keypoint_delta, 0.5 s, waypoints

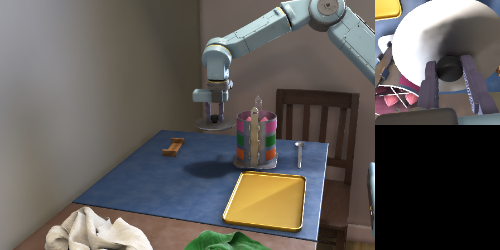R 82 387 1223, 0 100 0, -98 0 20, 26. Camera 566, -1 32 95, 100 4 0

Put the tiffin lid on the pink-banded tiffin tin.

R582436564475500506526500496
